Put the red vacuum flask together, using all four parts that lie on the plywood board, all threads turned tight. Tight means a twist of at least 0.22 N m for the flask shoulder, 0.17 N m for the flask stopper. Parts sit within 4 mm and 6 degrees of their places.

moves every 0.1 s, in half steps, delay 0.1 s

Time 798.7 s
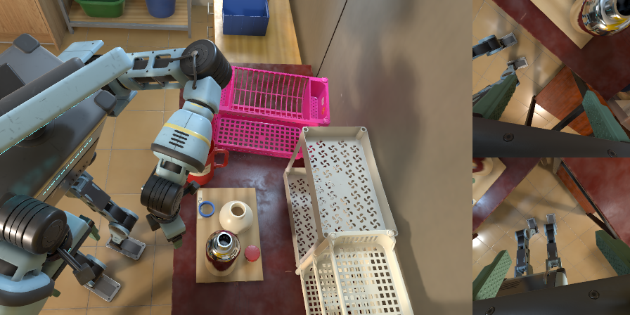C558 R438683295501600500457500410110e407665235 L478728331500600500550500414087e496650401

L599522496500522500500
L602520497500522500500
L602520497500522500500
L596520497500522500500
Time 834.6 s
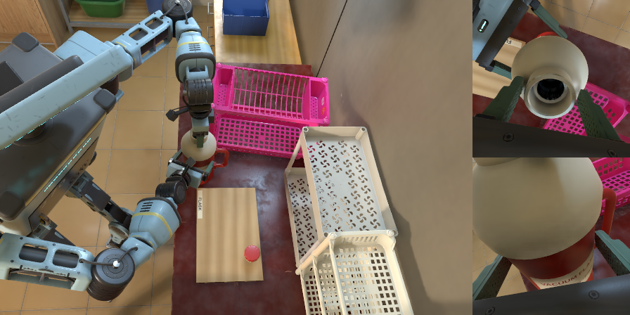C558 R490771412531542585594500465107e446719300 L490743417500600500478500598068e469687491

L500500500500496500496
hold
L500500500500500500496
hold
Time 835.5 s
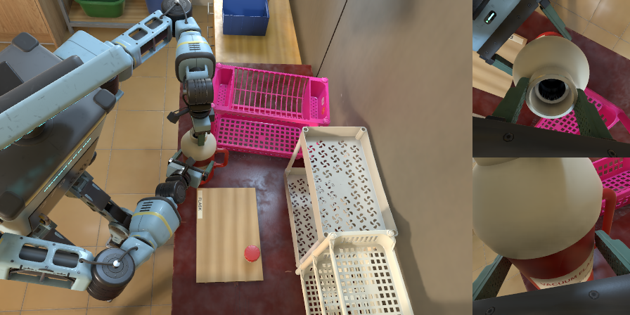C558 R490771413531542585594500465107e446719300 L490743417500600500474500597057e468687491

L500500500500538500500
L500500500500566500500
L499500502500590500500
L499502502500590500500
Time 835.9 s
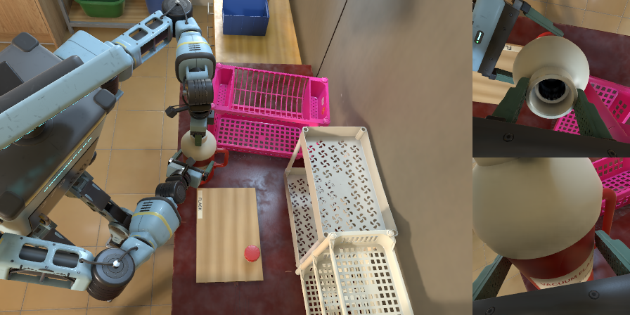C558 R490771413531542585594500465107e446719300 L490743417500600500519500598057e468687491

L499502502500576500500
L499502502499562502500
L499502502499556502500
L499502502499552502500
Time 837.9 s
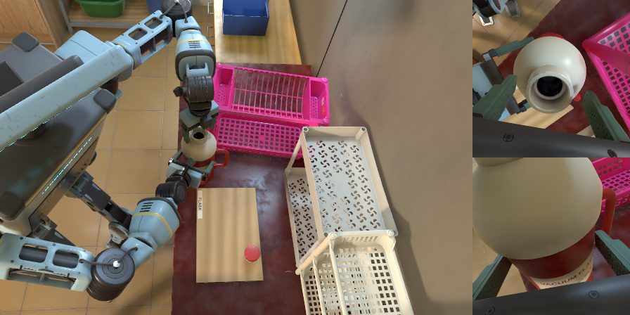C558 R490771412531542585594500465107e445719299 L491739417500600500579500562086e468687491

L532442443500446500500
L546472421502426501500
L553506408502416501500
L553532408501412498500e572518415
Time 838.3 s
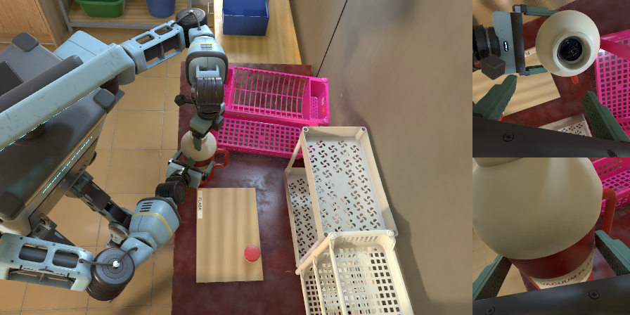C558 R490771412531542585594500465107e445719300 L500730401499600500538500593086e486689475

L552544410501414498500
L552548412501416498500
L549552413501416498500
L550554411501416498500
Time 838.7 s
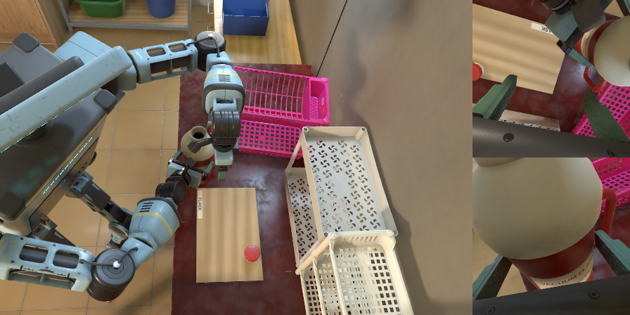C558 R490771412531542585594500465107e446719299 L511740382499600501475499597086e498695457

L551556414499418497500
L551556414499418496500
L551556414501416496500
L551556414501418498500
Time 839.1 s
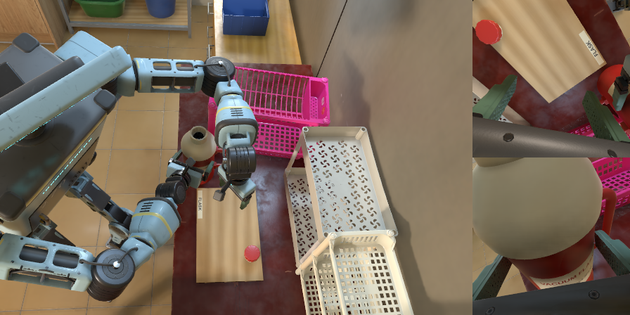C558 R490771412531542585594500465107e446719299 L521750365499600501428499570086e502700442

L550560418499420497500
L549564420499422497500
L546568423499424497500
L542574428499432496500
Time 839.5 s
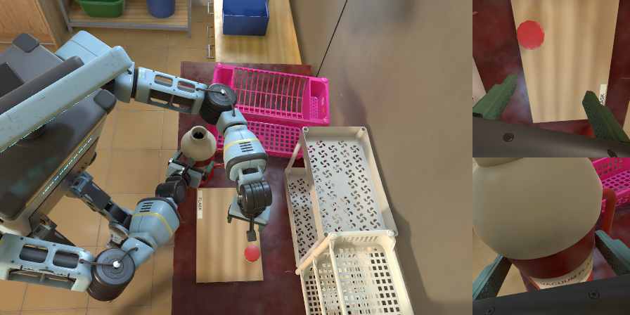C558 R490771412531542585594500465107e446719299 L531763347499600500402499517086e504706421

L538578439499440496500
L526572460501460498500
L515556480499478497500
L508534494
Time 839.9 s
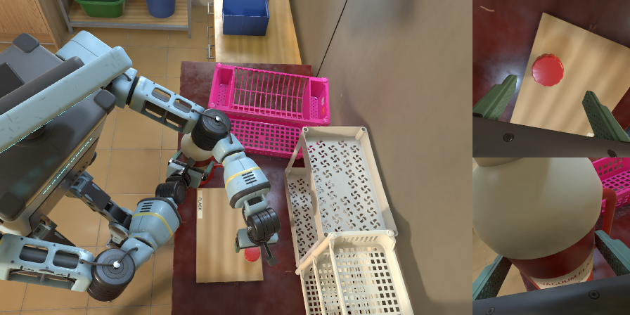C558 R490771412531542585594500465107e446719299 L538778336499600500402499480086e500712402

hold
hold
hold
L503516499
L505530498
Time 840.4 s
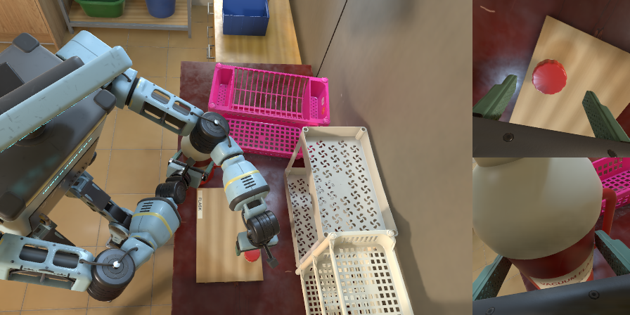C558 R490771412531542585594500465107e446719299 L538781335500600500402500478086e499714401

L504536499
L504534499
L500530500
L500524500500500500460
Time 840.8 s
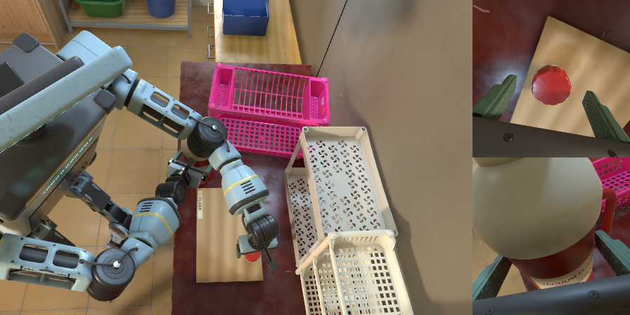C558 R490771412531542585594500465107e446719299 L539789335500600500402500478086e496717397

L500514500500500500460
L500504500500500500460
L500500500500500500460
L500500500500500500460
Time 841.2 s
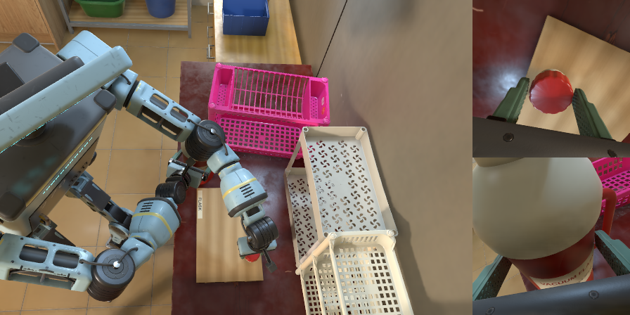C558 R490771412531542585594500465107e446719299 L539791335500600500402500478051e496718396

L500500500500500500490
L500498500500500500490
L500488500500500500490
L500476500
L500460500500498500500
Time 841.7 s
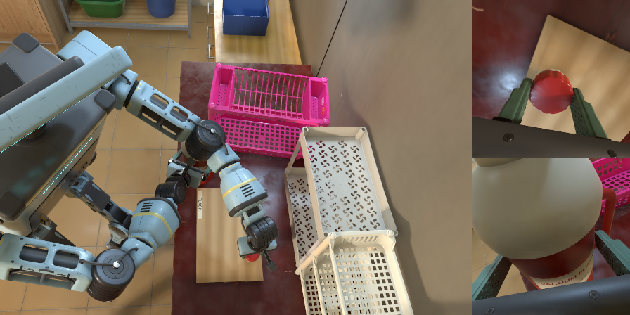C558 R490771412531542585594500465107e446719299 L539790335500600500402500478050e496718397

L499442504500496500500
L494420513500488500500
L486406523500478500500
L480402533500468500500
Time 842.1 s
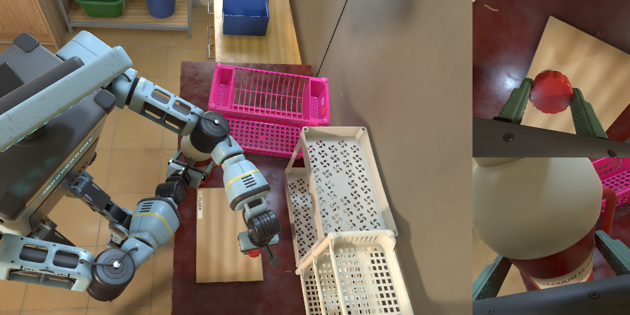C558 R490771412531542585594500465107e446719299 L539778336500600500404500474050e500713402

L474408546501458503500
L468414557501446503500
L463422565502438501500
L459430570502430501500
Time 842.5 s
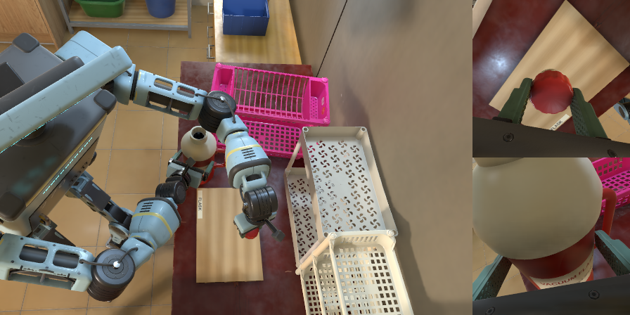C558 R490771412531542585594500465107e446719299 L533757346500600499416500446050e504707417

L455438575499426502500
L453446581500422500500e493482587
L450450584502418501500e490464590
L449452586501416503500e486460590
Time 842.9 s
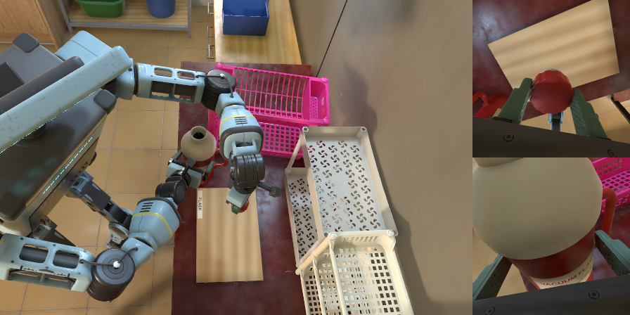C558 R490771412531542585594500465107e446719299 L522742364501600499463500407050e503701440

L449454586501416503500e479474586
L449454586501416503500e473482584
L449454586502416501500e467478582
L449456586502416501500
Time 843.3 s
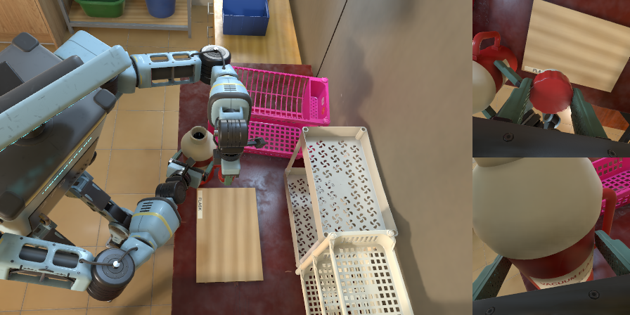C558 R490771412531542585594500465107e446719299 L512733380501600500517500401050e499697454

L448456588499416502500
R500500500 L448462588499414502500
L448466590502414501500
L448480588502416501500
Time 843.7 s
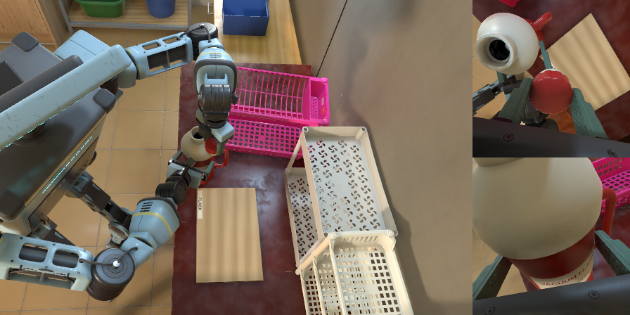C558 R490771412531542585594500465107e445719300 L500723402501600500577499436050e485689477

L454496579499422502500
L466516556499444502500
L481530530499470502500
L494524511502488501500
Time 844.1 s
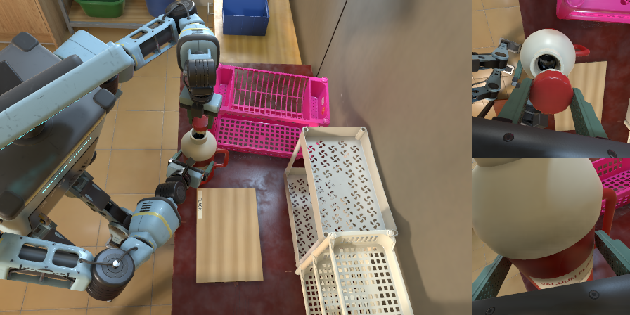C558 R490771412531542585594500465107e445719300 L491724416501600500598499480050e471686489

hold
L500500500500500500500
hold
L500502500500498500500
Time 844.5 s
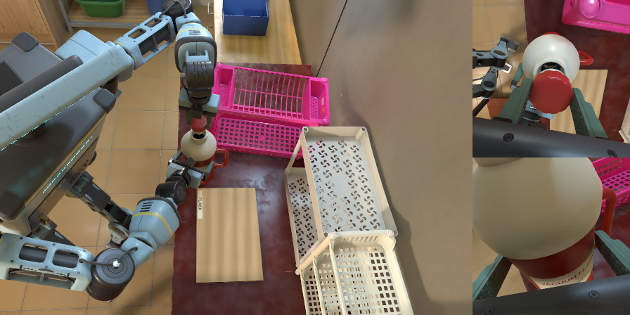C558 R490771412531542585594500465107e445719300 L490726417500600500598500483050e470686490

L500516500500488500500
L499530502500478500500
L499532502500482500500
L500528500
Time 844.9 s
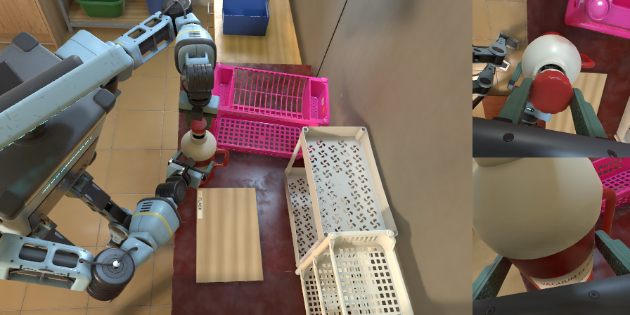C558 R490771412531542585594500465107e445719300 L490730417500600500600500491050e470686490

L500526500
L500522500500506500500
L500512500500528500500
L502508501499556502500
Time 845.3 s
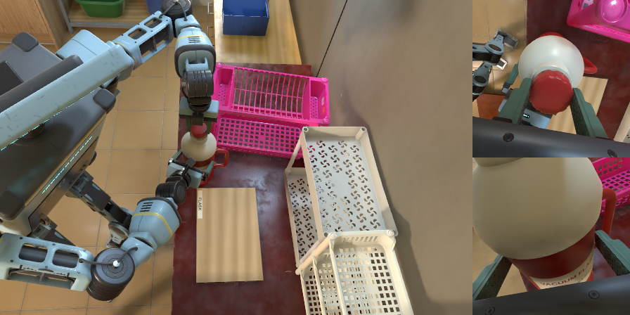C558 R490771412531542585594500465107e445719300 L490735417501600500600499490050e469687491

L502508501499580502500
L502508501499596502500
L500508500499608502500
L500508500499612502500
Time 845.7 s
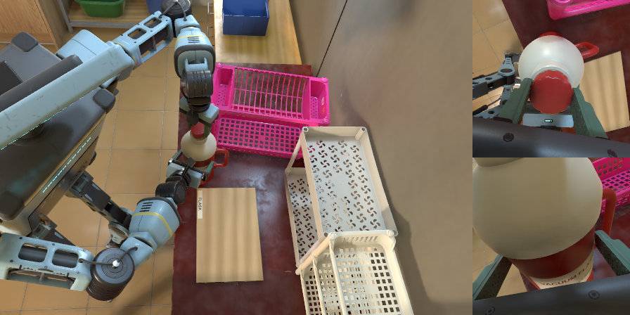C558 R490771412531542585594500465107e445719300 L490735417501600500582499442050e469687491

L503508499499612502500
L501508498499612502500
L500508500499612502500
L500506500499612502500
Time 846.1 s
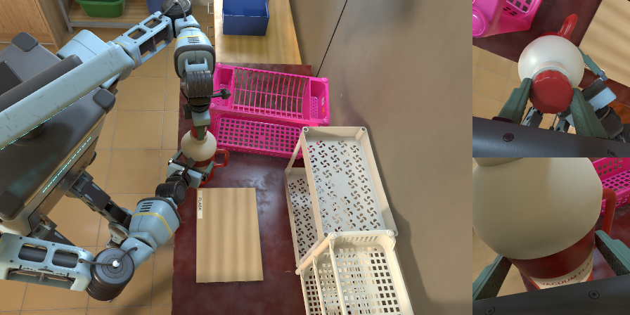C558 R490771412531542585594500465107e445719300 L490735417501600500513500401050e469687491

L501506498501612503500
L501506498501612503500
L500506500499612502500
L500506500499612502500
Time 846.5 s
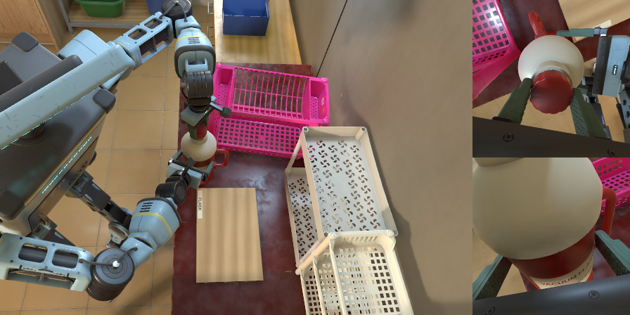C558 R490771412531542585594501465107e445719300 L490735416501600500428500430050e469687491

L500506500499612502500
L500506500499612502500e503496499
L498506499499612502500
L498506499499612502500
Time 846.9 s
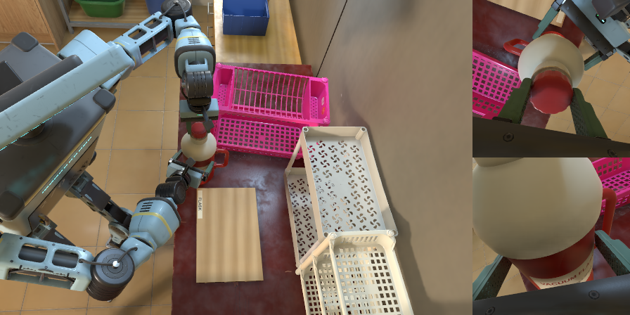C558 R490771412531542585594500465107e445719300 L490735416501600500400501495050e469687491

L500506500499612502500
L499506502501612503500
L499506502501614503500
L499504502501612503500
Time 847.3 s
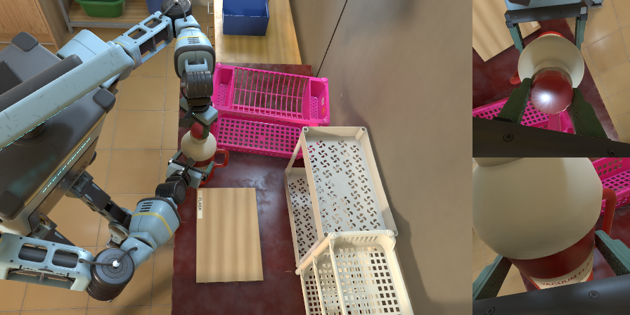C558 R490771412531542585594500465107e445719300 L490735416501600500429501570050e469687491

L499504502501612503500
L499504502501612503500
L499504502501612503500
L499504502501612503500
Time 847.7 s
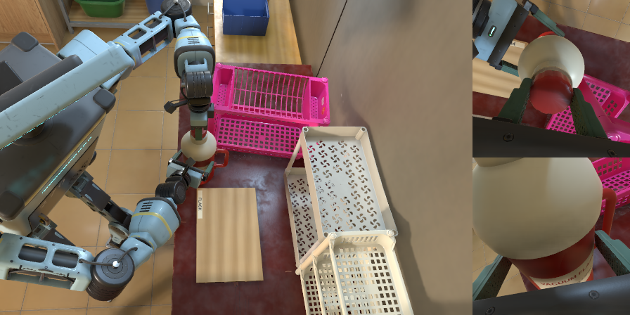C558 R490771412531542585594500465107e445719300 L490735417501600500503500600050e469687491

L501504503501606503500
L501504503501600503500
L501504503502586501500
L499504502500568500500
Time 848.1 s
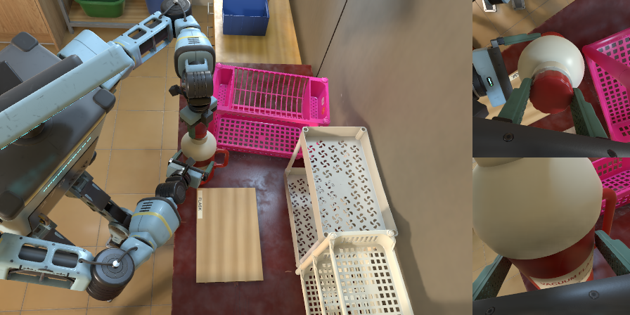C558 R490771412531542585594500465107e445719300 L490736417500600500578500562050e469687491

L500504500500540500500
hold
hold
L501504503502500501515
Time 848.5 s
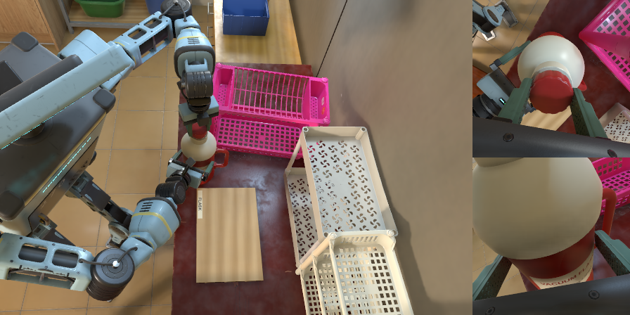C558 R490771412531542585594500465107e445719300 L490736417501600500591499542050e469687491

hold
hold
hold
L499498497500496500500
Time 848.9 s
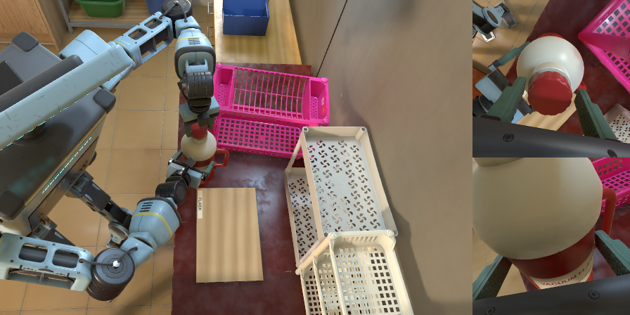C558 R490771412531542585594500465107e445719300 L490736417500600501591499542065e469688491

L499498497500472500500
L500500500500446500500
L499500502500420500500
L500500500500404500500
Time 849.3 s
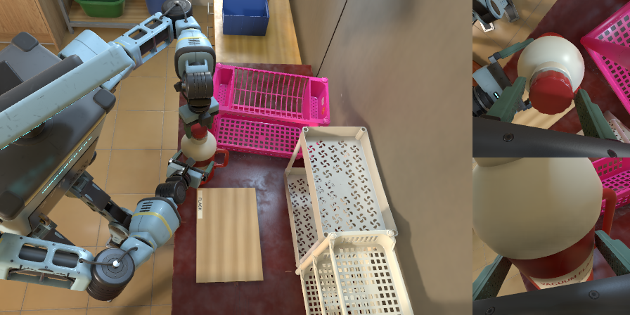C558 R490771412531542585594500465107e445719300 L490736417500600500575500566065e469688491

L500500500500396500500
L500500500501390498500
L500500500503388499500
L501500498500390500500
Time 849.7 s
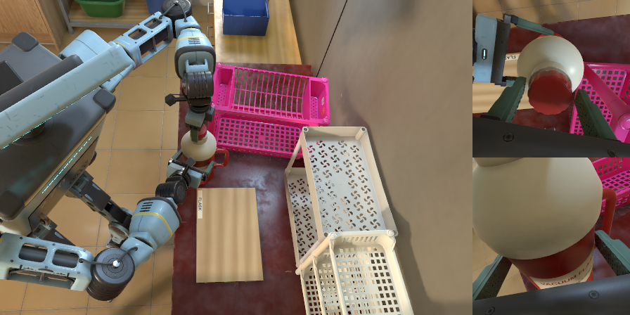C558 R490771412531542585594500465107e445719300 L490736417500600500506500600065e469688491

L501500498500390500500
L500500500500390500500
L500500500503390499500
L500500500503390499500
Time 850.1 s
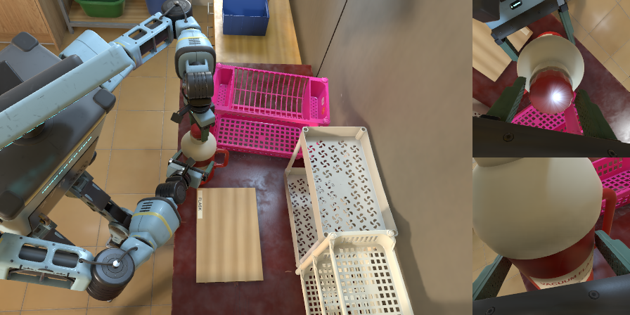C558 R490771412531542585594500465107e445719300 L490736417500600500431500572065e469688490

L500500500500390500500
L500500500500390500500
L500500500501390498500
L500500500501390498500
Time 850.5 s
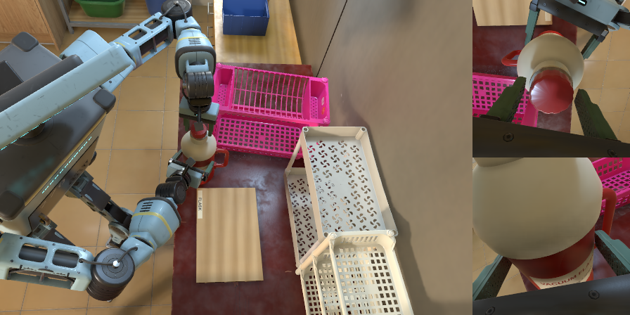C558 R490771412531542585594500465107e445719300 L490736417500600500400500508065e469688490

L500500500500388500500
L500500500502388501500
L500500500502390501500
L500500500501390498500
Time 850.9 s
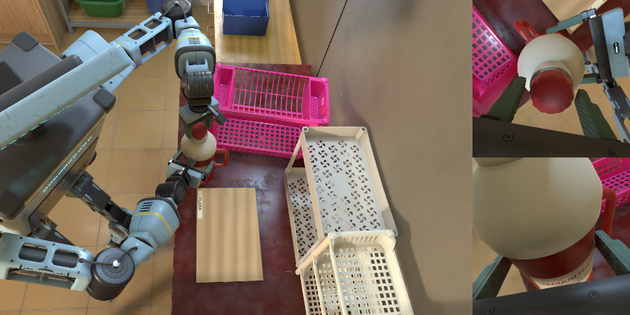C558 R490771412531542585594500465107e445719300 L490736417500600500427500432065e469688491

L500500500501390498500e499494502
L500500500502390501500
L500498500502390501500
L500500500501390498500
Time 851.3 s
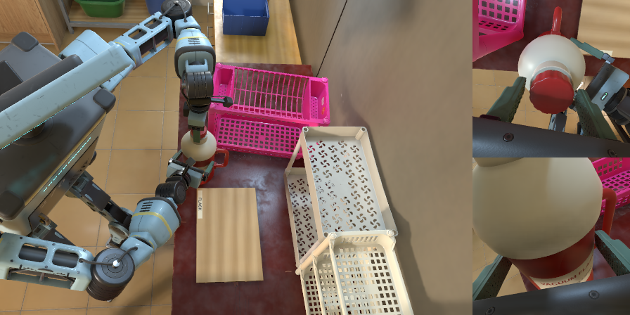C558 R490771412531542585594500465107e445719300 L490736417500600500511500401065e469688490

L500500500501390498500
L500500500500390500500
L501500498502396501500
L500500500502402501500
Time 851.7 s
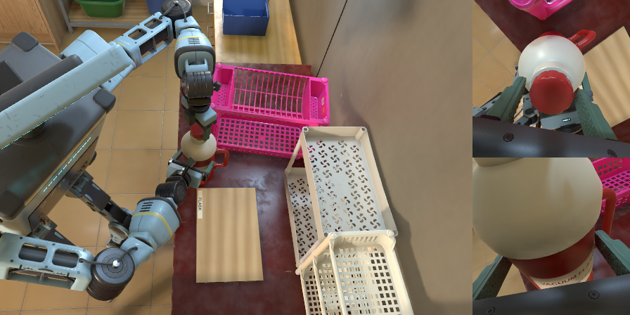C558 R490771412531542585594500465107e445719300 L490736417500600500574500432065e469688491

L500500500500416500500
L500500500501434498460
L500500500500464500460
L500500500500488500460
